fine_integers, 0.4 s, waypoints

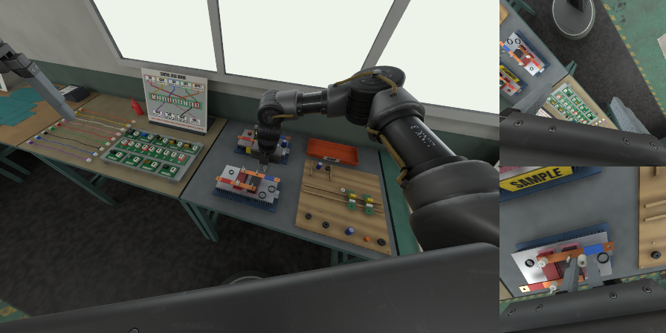R 543 -132 964, 0 0 -100, -44 -90 0, 16. L 400 321 1361, 0 0 -100, -22 98 0, 110. Base. Camera 125 -10 1533, 61 -8 -79, -14 -99 0
54267,-13211,96381,-30614,7046,15,1580,40009,32086,136147,-3462,31223,69,11000,0,0,0

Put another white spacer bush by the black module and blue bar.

55264,-10261,95972,-30594,7040,-30,0,39994,32043,136166,-3462,31223,59,11000,5,-2,-3
